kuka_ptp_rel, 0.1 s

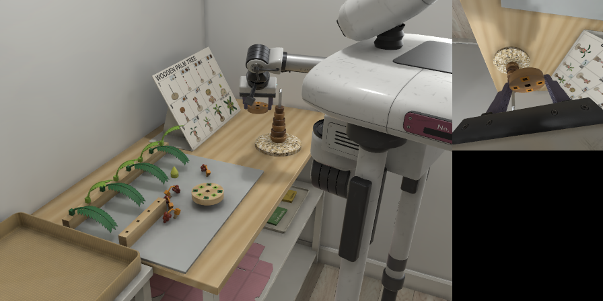R joints 88 108 -75 118 -100 92 -93, 670 -270 208, 30 -44 -85, 83 56 1, 66. Torso joints 559. Base. Camera -159 865 774, 57 -68 -46, -76 -64 -1

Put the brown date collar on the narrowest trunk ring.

PTP_REL {A1 0.48, A2 0.43, A3 0.35, A4 -3.44, A5 0.56, A6 0.06, A7 -2.62}
GRIP(56.9)
